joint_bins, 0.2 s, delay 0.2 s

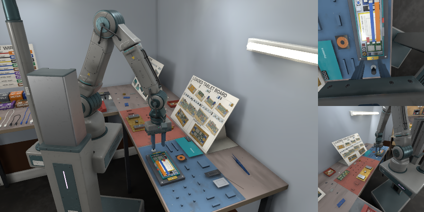R joints 100 19 1 134 0 27 -127, 7 -347 67, 1 0 -100, -47 88 0, 36. Torso joints 490. Base. Camera -816 -456 636, 90 12 -41, 12 -99 0

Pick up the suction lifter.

120 124 129 135 128 125 138 83 128 128 128 128
